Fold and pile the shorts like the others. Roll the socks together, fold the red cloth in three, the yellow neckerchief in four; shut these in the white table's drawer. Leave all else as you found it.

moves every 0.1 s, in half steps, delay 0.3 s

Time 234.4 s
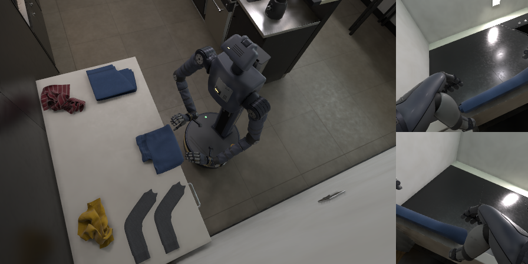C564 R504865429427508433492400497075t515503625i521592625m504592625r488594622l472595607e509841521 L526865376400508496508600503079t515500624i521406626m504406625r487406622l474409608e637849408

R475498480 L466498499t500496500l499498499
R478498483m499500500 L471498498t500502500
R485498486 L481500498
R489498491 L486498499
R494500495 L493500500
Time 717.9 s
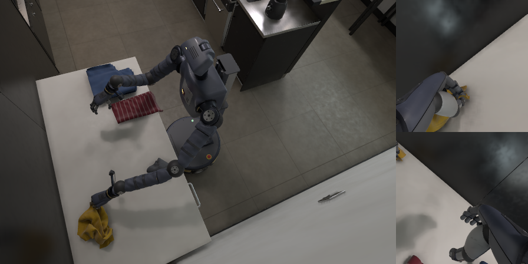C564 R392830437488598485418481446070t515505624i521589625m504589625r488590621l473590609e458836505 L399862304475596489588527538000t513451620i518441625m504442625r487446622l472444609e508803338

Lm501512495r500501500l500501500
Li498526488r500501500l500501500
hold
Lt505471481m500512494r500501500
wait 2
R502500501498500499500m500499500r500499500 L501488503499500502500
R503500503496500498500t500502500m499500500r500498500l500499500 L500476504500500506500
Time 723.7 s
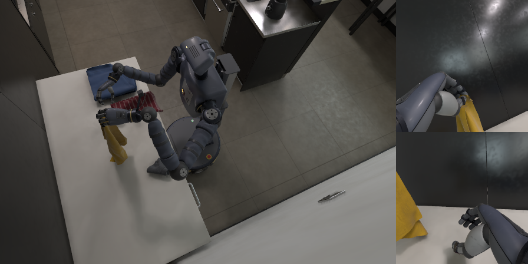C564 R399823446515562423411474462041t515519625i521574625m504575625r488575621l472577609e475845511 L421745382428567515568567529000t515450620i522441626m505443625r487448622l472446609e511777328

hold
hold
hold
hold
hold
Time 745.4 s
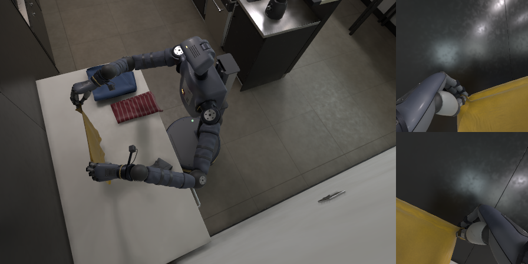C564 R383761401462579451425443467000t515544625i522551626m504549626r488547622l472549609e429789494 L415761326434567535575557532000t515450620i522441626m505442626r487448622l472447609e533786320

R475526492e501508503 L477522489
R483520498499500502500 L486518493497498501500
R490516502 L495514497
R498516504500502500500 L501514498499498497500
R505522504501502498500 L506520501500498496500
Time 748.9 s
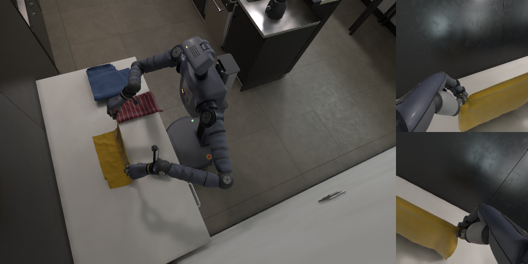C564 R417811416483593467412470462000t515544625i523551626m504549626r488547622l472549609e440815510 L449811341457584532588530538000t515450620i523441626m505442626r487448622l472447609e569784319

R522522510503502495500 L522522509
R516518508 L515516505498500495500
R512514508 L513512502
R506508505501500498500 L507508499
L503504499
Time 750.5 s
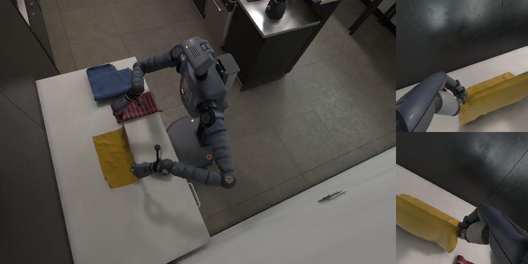C564 R421819418489595472410478462000t515544625i523552626m504550626r488547622l472549609e442818511 L453819343465588532590522538000t515449620i523441626m505442626r487448622l472447609e571784319

R454514484504500491500 L456514481499500488500
R454518484504502491500 L456518481502500487500
R457520484504502491500 L457520479502500487500
R459524484505500489500e493488483 L459522480499500488500
R459526484505500489500e493488483 L460524481499498488500
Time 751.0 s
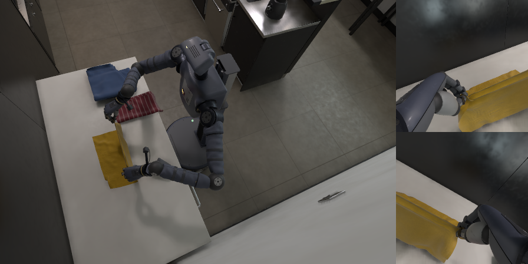C564 R410822413496597477409486461000t515544625i523552626m504550626r488547622l472549609e440816506 L442823339473591532591513539000t515449620i523441626m505442626r487448622l472447609e556793319

R459526484504500491500 L461526484500500487500
R460528487504502491500 L461526484502500487500
R460530485503502488500 L461528484502500487500
R462532486503500488500 L464532483500500487500
R462534486504500491500 L464532483500500487500
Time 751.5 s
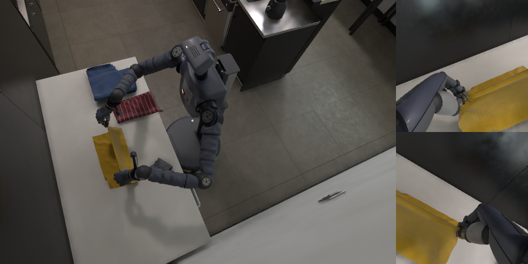C564 R401828409503598482408496460000t516545625i523552626m504550626r488547622l472549609e438813502 L433828335482593533592504539000t516449620i523441626m505442626r487448622l472447609e545797321

R463536489504500491500 L465534485502500487500
R465536490505500489500 L467534486500500487500
R465538490505502489500 L468534484500500487500
R466538488507502490500 L468536484500500487500
R468540489507500490500 L469538485498502486500
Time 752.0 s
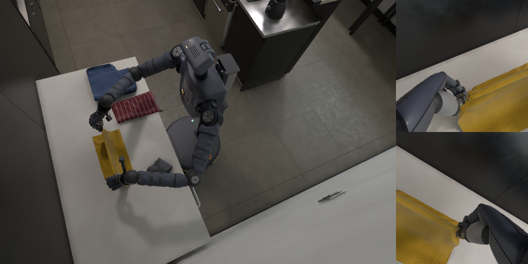C564 R392836405513598487409506460000t516545625i523552626m504550626r488547622l472549609e437811494 L423837331492593535592493539000t516449620i523441626m505442626r487448622l472447609e531800325

R469542490508500488500 L470540488498502486500
R470544492508500488500 L472540489499502484500
R473546491508500488500 L476542490500502482500
R475546492509500486500 L478542491500502482500
R480542495509500486500 L484538492502502483500
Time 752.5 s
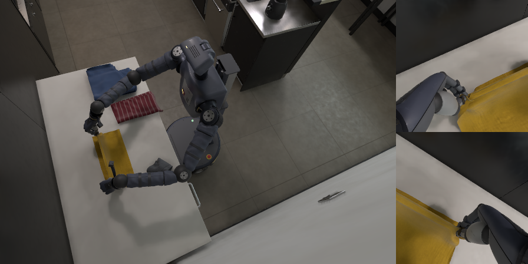C564 R384846402523597494410519461000t516545625i523553626m504550626r488547622l472549609e437807484 L416846328503593536590482539000t516449620i523441626m505442626r487448622l472447609e517801331

R484536497507502490500 L487532494501502485500
R489530499504502491500 L491524496499502488500
R492522503503500495500 L495518497500502491500
L498510499
hold
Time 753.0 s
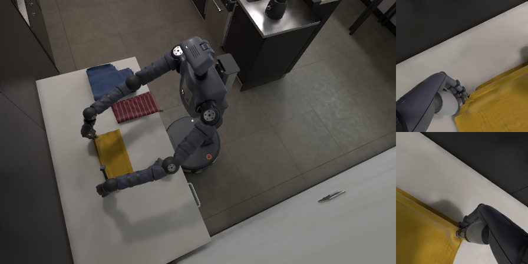C564 R379856400535594501413533463000t516546625i523553626m504550626r488547622l472549609e440797466 L411856326518591537587468537000t516449619i523441626m505442626r487448622l472447609e499798342

R498506504500502500500
hold
hold
hold
hold
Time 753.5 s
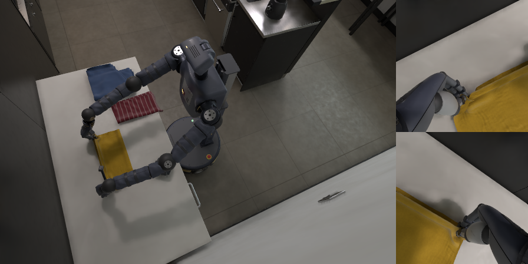C564 R379857400536593502414534463000t516546625i523553626m504550626r488547622l472549609e441795463 L411858326520591538586466537000t516449619i523441626m505442626r487448622l472447609e496797344

R499506506t506543473i495474487e494498504 L503500499t505473483i497526488
Rt504533482i496479490m501490494r500502500l500502500e493498505 L504502500t503482489i497521491m500510495r500499500l500498500
R499506506t501514494i498489496m500496497r500503500l500503500 Lt501501500i498509497m499503498r500494500l500494500
Rt499491499i499506500m500509499r500512500l500510500 L504502500t500515505i500501499m499498500r500492500
R499508506t499496500i498498499m501502499r500504500l500504500 Lt501519505i500500499m500497500r500493500l500494500
Rt498488499i498507498m501510499r500509500l500507500 Lt500520504i500497499m500494500r500494500l500493500
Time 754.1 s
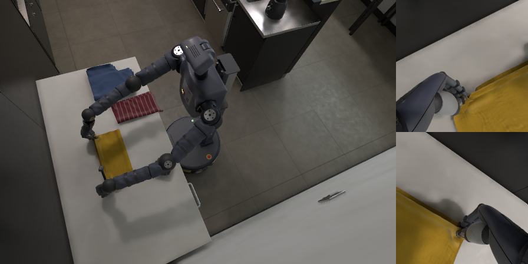C564 R379857400536593502414534463000t516546625i523553627m504550626r488548622l472550609e440795464 L411858326520591537586466537000t515449619i521440626m504443625r487448622l472446609e497797344

R504506502t499494500i498502498m500503500r500502500e495502515 L501500503499500502500t500510501i500497500m500497500l500495500
R503502504499500502500t500489500i499511499m500510500r500509500l501508500e491506518 Lt500505500i500495500m500496500r500495500l500494500
R502500505t500496500i500505500m500503500r500504500 L503500499499500502500t500502500m500497500r500496500l500496500
R498498513498500504500t501493500i501508501m500507500r500509500l500508500 L506498492498500504500t500503500i500495500m500495500r500495500l500495500
R493500523497500505500t500496500i501503500m500504500r500505500 L511498481498500504500t500503500i500496500m500496500r500496500l500496500
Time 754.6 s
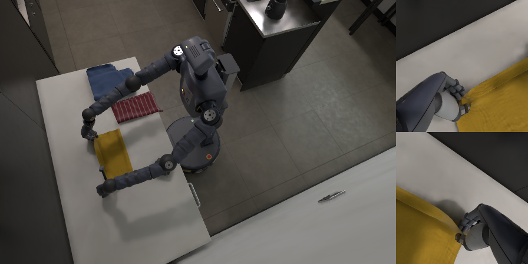C564 R379858400536593502413534463008t514536624i521557625m504559625r488558622l472559609e439795466 L411858326519591537587467537017t515470625i521439625m504438625r487438622l472436609e498798343

R489496537497500507500t500494500i500506500m500507500r500507500l500507500 L517494466497500505500t500504500i500495500m500495500r500496500l500496500
R485490544496500509500i500503500m500503500r500503500l500504500 L519490456497500507500r500497500l500497500
R492486536496498509500t500495500i500505500m500504500r500504500l500505500 L522490459497500507500t500504500i500497500m500497500r500496500l500496500
R503484517496498509500t500496500i500504500m500503500r500504500l500504500 L519486469496502509500t500504500i500497500m500497500r500496500l500496500e534498472
R510482507495494511500t500496500m500504500 L520482476493502510500
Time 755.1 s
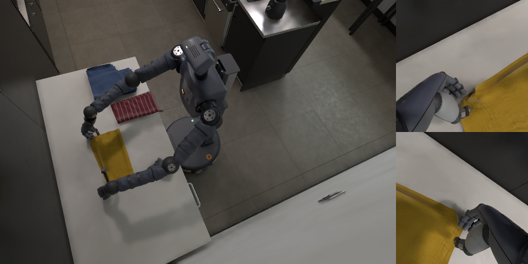C564 R378857405531595500412529462025t515527624i521566625m504567625r488568622l472569609e437800475 L413858321516592535588470538027t515474624i521432625m504432625r487432622l472430609e502799340

R513478506497492512500t500496500i500503500m500504500r500503500l500503500 L523474480493500510500t500503500i500497500m500497500r500497500l500497500
R516472508497488512500r500502500 L525468485492500512500
R518468509494486513500t500497500i500503500m500503500r500503500l500503500 L528460489489500513500t500503500i500497500m500497500r500498500l500497500
R522464510494482513500 L532458493489500513500
R523462511496480513500t501498500i500502500m500502500r500502500l500502500 L532454498489500513500t500503500i500498500m500498500r500498500
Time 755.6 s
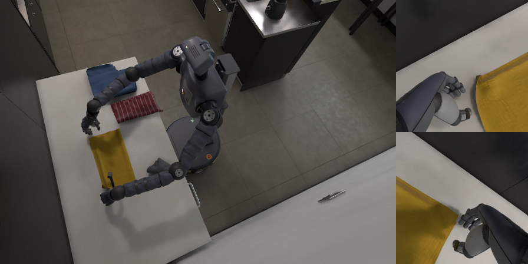C564 R378853411522598498411519458037t515521624i521573625m504573625r488573622l472575609e435804489 L419854313509595530590479539036t515479624i521427625m504427625r487426622l472424609e512799333

R522464509497482512500e495494542 L530456501489502513500
R519470507497484510500i500501500r500501500l500502500 L524460505490502511500i500499500m500499500l500499500
R514476507497488507500t500499500 L517470506492500507500r500499500
R511482505497490505500 L511478505495500506500
L507488503
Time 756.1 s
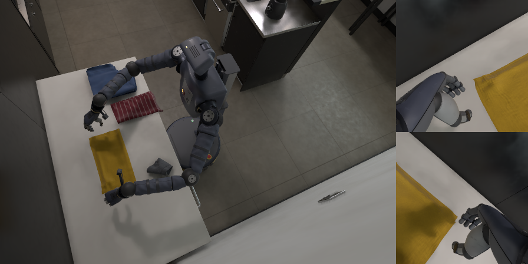C564 R383844413510599496417506444044t515518624i521576625m504576625r488576622l472578609e434805500 L426842311498598520592494539043t515482624i521424625m504424625r487424622l472422610e529798325

R502496501
L500500500
hold
R500500500t500499500i500501500m500501500r500501500l500501500
R503500495500496500500
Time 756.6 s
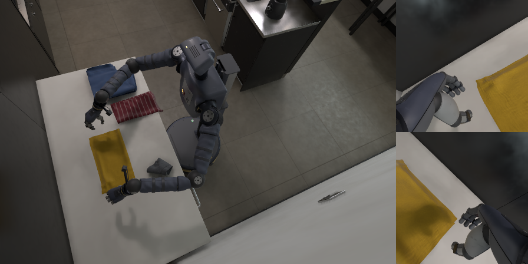C564 R385840414506600495421501438045t515517624i521576625m504577625r488577622l472580609e433804504 L429837312493598516592500539044t515483624i521424625m504424625r487423622l472421610e534797323

R508500488499492502500t500497500i500503500m500503500r500503500l500502500
R511500481499488502500
R515502478501482503500t500496500i500504500m500504500r500504500l500504500
R518502471501478503500i500503500m500503500r500503500
R521502466499476502500t500496500i500504500m500503500r500504500l500503500
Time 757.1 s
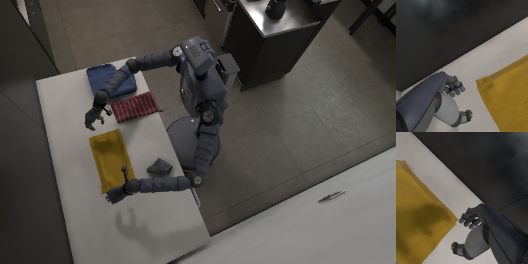C564 R386840412506600495424501435048t515515624i521578625m504579625r488579622l472581609e434804503 L429837312493598516592500539044t515483624i521424625m504424625r487423622l472421610e534797323

R523502462499474502500t500496500i500504500m500504500r500504500l501503500
R525504463501474503500
R525504461501474503500t500495500i500504500m500505500r500504500l501502500
R524504460499476502500t500497500m500503500l500503500
R524504460499476502500t500495500i500505500m500505500r500505500l500504499
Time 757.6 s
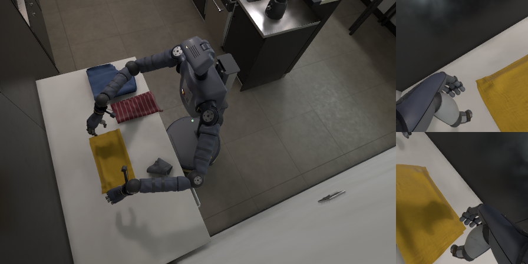C564 R391840404505600496439500420059t515510624i521584625m504584625r487585622l472587609e434804498 L429837312493598516592500539044t515483624i521424625m504424625r487423622l472421610e534797323

R523506462499476502500t500497500i500503500m500503500r500503500
R523506462501478503500t500494500i500505500m500505500r500505500l500505498
R524508460501478503500t500497500i500503500m500503500r500503500l500503499
R527508458501478503500t500494500i500506500m500505500r500506500l499505498
R527510458501478503500t500497500i500503500m500503500r500503500
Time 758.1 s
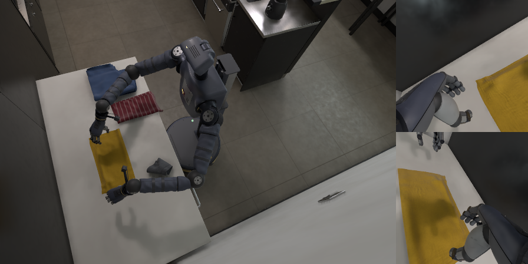C564 R397842393504600497459499409071t515504624i521589625m504590625r487590622l473591609e435804489 L429837312493598516592500539044t515483624i521424625m504424625r487423622l472421610e534797323

R528510456501478503500t500494500i500505500m500506500r500505500l500505498
R525514457501480503500t500497500m500503500
R525518457501480503500t500495500i500506500m500506500r500506500l500505498
R525522459501480503500i500503500m500503500r500504500
R524524460499478502500t500495499i500504500m500506500r500505500l500504498
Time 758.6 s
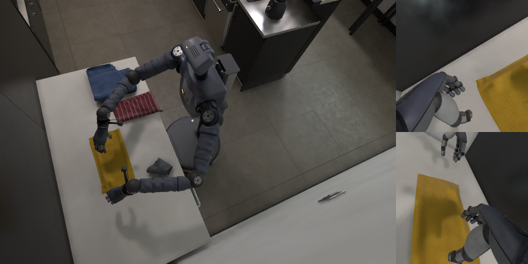C564 R404844383502600499477499403083t515498624i521596625m504596625r487596622l472596607e436803480 L429837312493598516592500539044t515483624i521424625m504424625r487423622l472421610e534797323

R519528465499480502500e515492456
R514536471499482502500t500497499i500503499m500504500r500503500l500504498e514490462
R510540480499484502500t501498500r500502500e513492469
R506540487500488500500e512494475
R502534492498492499500e510494480
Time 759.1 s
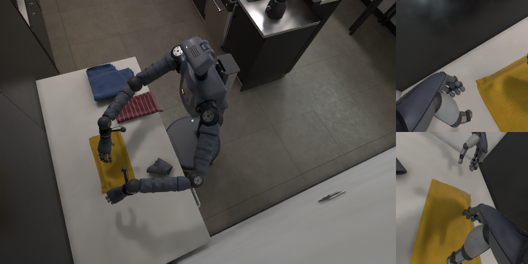C564 R410851372500600500496500400096t515491624i522603625m504603625r487604622l472601604e441803468 L429837312493598516592500539044t515483624i521424625m504424625r487423622l472421610e534797323

R500526496i500504499e506498487
R500518500e503500495
R500516500e502500496
R500514500e502500496
R500508500
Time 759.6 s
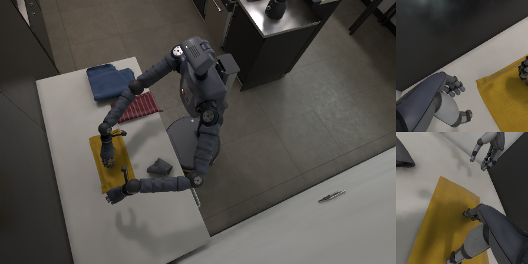C564 R411860369500600499506499400096t515489623i521601626m504605625r487606622l472603603e444801462 L429837312493598516592500539044t515483624i521424625m504424625r487423622l472421610e534797323

hold
Rt499500500
Rm501500500
hold
R500502500500502500500
R500502500500506500500
R500502500502510501500m500501500e493490510
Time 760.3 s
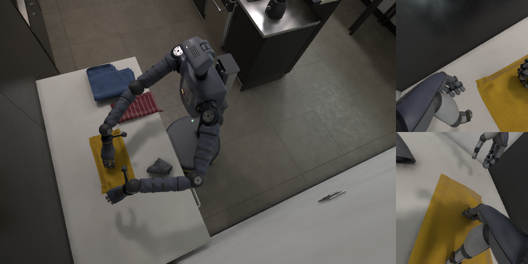C564 R411863369500600499505499400096t515488623i521604625m504605625r487606622l472604603e444801461 L429837312493598516592500539044t515483624i521424625m504424625r487423622l472421610e534797323

R500502500500514500500
R501502498500518500500
R503502499500522500500
R503502499500522500500
R500502500500522500500t502501501m499499501
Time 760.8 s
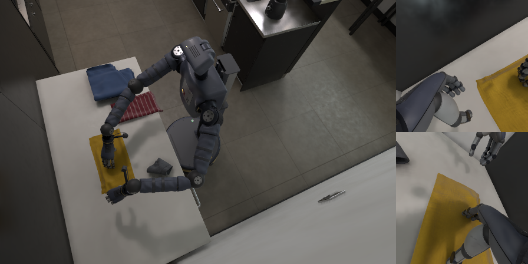C564 R411863368500600499495499400096t514488623i521604625m505606625r487606622l472604603e442800464 L429837312493598516592500539044t515483624i521424625m504424625r487423622l472421610e534797323

R502502501501522498500
R502502501501522498500
R500502500500522500500
R500502500500522500500t501500500m499498500
R501502503500522500500
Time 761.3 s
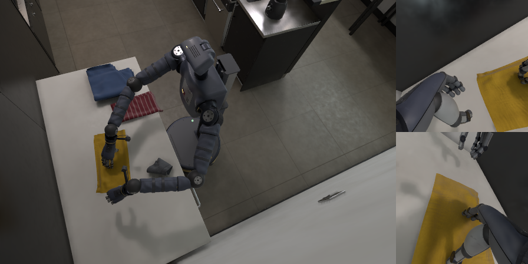C564 R412863368500600499477499403096t515489623i521604625m504607625r487606622l472604603e441800466 L429837312493598516592500539044t515483624i521424625m504424625r487423622l472421610e534797323

R501502503500522500500
R501502503501522498500 L500500500
R501502503501522498500m500499500
R501502503502522501500
R500502504502524501500
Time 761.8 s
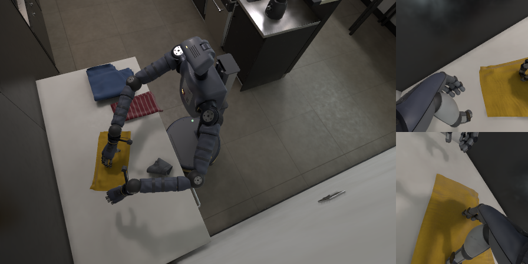C564 R412863368499600499458498409096t515488623i521604625m504605625r487606622l472604603e440799468 L429837312493598516592500539044t515483624i521424625m504424625r487423622l472421610e534797323

R503502504500524500500
R502502505500522500500
R502502505500522500500
R502502505500522500500
R502502505501522498500
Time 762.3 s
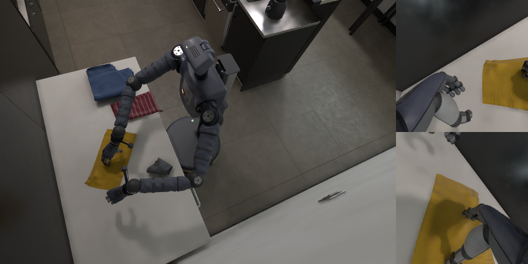C564 R412863369499600499440499420096t515489623i521604625m504605625r487606622l472604603e440800468 L429837312493598516592500539044t515483624i521424625m504424625r487423622l472421610e534797323

R501502507501522498500
R501504507500522500500
R503504508502522501500
R503502508502522501500
R503502508500522500500
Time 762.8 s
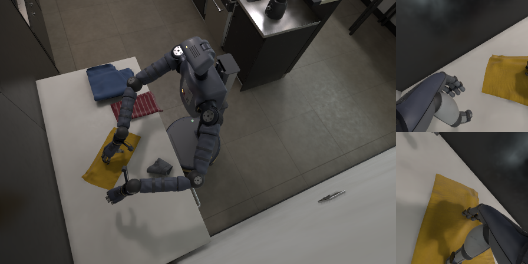C564 R413863371499600499424498435096t515489623i521604625m504605625r487606622l472604603e441801467 L429837312493598516592500539044t515483624i521424625m504424625r487423622l472421610e534797323

R503504508501522498500
R504504511501522498500m500500501e503498493
R505504513500522500500
R505504513500522500500
R505504513501524498500m500499500
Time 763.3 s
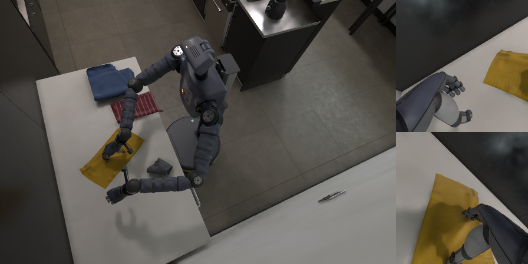C564 R413863373499600499413499451096t515489623i521604625m504606625r487606622l472604603e442801466 L429837312493598516592500539044t515483624i521424625m504424625r487423622l472421610e534797323

R506504514501524498500m500498500
R506504516501522498500t500500499e499494493
R506504516503522499500
R507504517503522499500
R511504519501522498500m499498500
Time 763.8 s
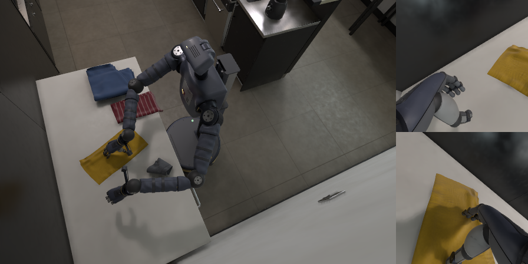C564 R415862376499600499405499470096t516489623i521604625m505606625r487606622l472604603e442801465 L429837312493598516592500539044t515483624i521424625m504424625r487423622l472421610e534797323

R513504520501522498500t500500501
R514502522501522498500
R513502520501520498500t500500501
R512504517501516498500
R511504514501512498500
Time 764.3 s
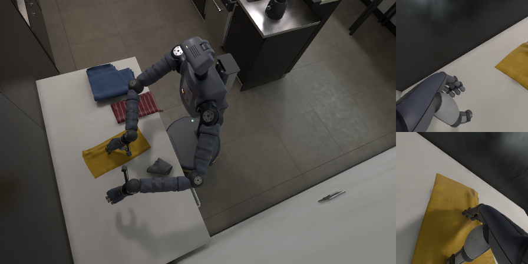C564 R417862381498600499401498490096t515488623i521604625m504605625r487606622l472604603e443802464 L429837312493598516592500539044t515483624i521424625m504424625r487423622l472421610e534797323

R508504511501508498500
R504504506
hold
Rt499500500
hold
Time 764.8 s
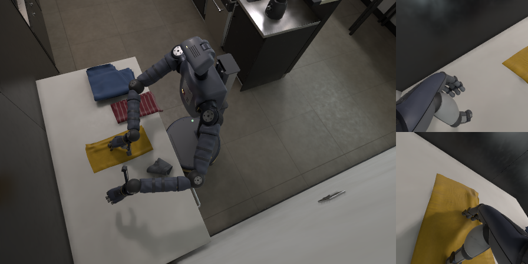C564 R419862384499600499400499499096t515489623i521604625m504605625r487606622l472604603e443804465 L429837312493598516592500539044t515483624i521424625m504424625r487423622l472421610e534797323

B499500500
B491500500
B477500500
B461500499
R511502505500500500500m500496502 B450500499
B445500499
Rm500496502 B447500499
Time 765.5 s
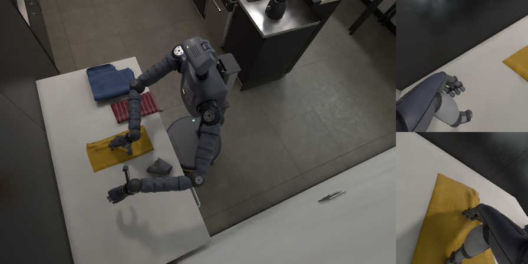C564 R422863385499600500400499499096t515489623i521604625m504607624r487606622l472604603e447803467 L432838313494598516592499539044t515483624i521424625m504424625r487423622l472421610e538797324

B456500499
Rm500498500 B470500499
B486500500
hold
hold
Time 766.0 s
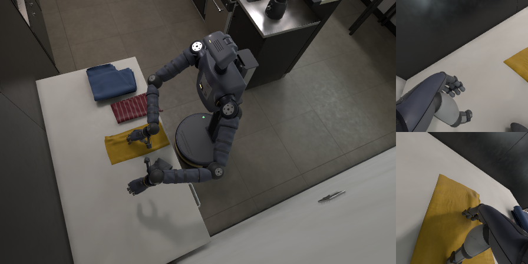C564 R448862397498600499400498500096t515489623i521604625m504605626r487606622l472604603e472804477 L457837324493598516592500539044t515483624i521424625m504424625r487423622l472421610e562797335

Rt501500500
Rm500501500
Rm500502500
hold
Rm500502500
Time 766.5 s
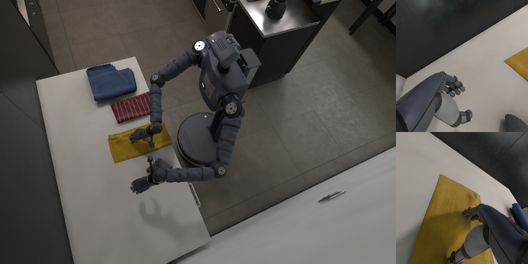C564 R450862398498600500400498500096t515488623i521604625m504603626r487606622l472604603e475803478 L460838325493598516592500539044t515483624i521424625m504424625r487423622l472421610e565797336

hold
hold
R500500500500500500500
E500502
E500516
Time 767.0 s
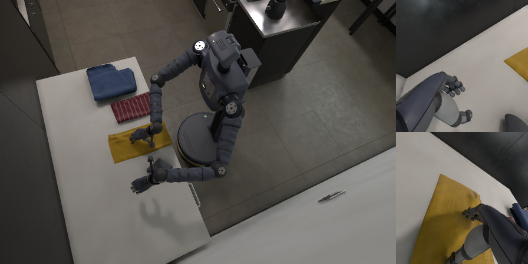C564 R451862398498600500400498500096t515489623i521604625m504605625r487606622l472604603e475804478 L460837325493598516592500539044t515483624i521424625m504424625r487423622l472421610e565797336

E500538
E500554
E500550
hold
Rm501499500
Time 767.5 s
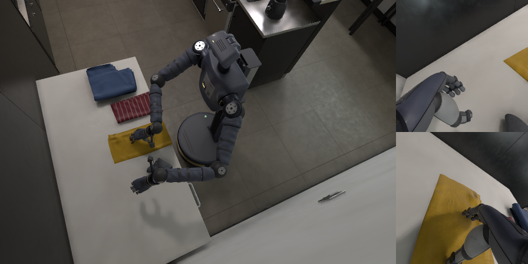C564 R451862398498600500400498500096t515488623i521604625m504606625r487606622l472604603e475804478 L460837325493598516592500539044t515483624i521424625m504424625r487423622l472421610e565797336

hold
hold
hold
hold
hold
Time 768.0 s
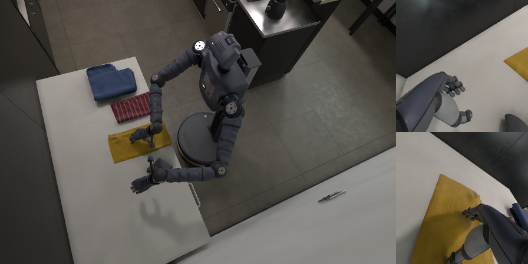C564 R451862398498600500400498500096t515489623i521604625m504605625r487606622l472604603e475804478 L460837325493598516592500539044t515483624i521424625m504424625r487423622l472421610e565797336

R504500502
R507500503
R511502505
R513502506m499500500
R518502509
R522502510
R523504511
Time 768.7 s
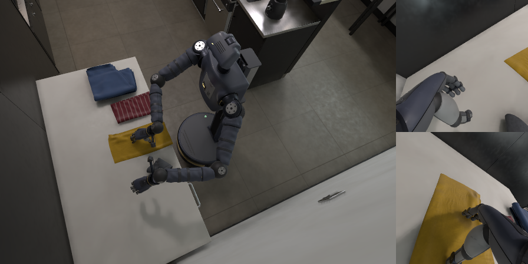C564 R453862398498600500400498500096t515489623i521604625m505605625r487606622l472604603e475804479 L460837325493598516592500539044t515483624i521424625m504424625r487423622l472421610e565797336

R523504511501500498500t499500500
R524504509
R523504509
R520506510m500498500
R516506508m500497500
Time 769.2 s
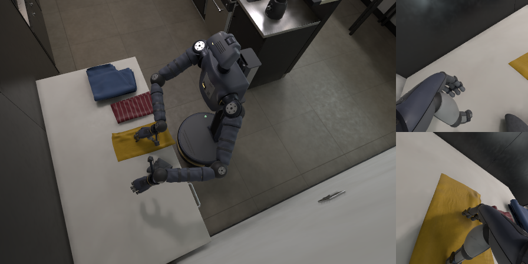C564 R459862401499600500400499500096t515488623i521604625m504607625r487606622l472604603e475806481 L460837325493598516592500539044t515483624i521424625m504424625r487423622l472421610e565797336

R513506506t500501500
R511506505m500497501
hold
Rm500497501
hold
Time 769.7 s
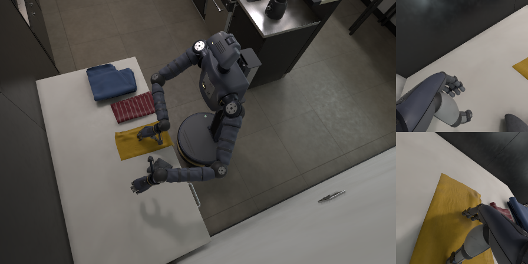C564 R462863403499600500400499500096t515489623i521604625m504606624r487606622l472604603e475807482 L460837325493598516592500539044t515483624i521424625m504424625r487423622l472421610e565797336

Rm500496501
hold
hold
hold
R502498501t500501500m500496502 L504500506499500502500i500499500m500499500
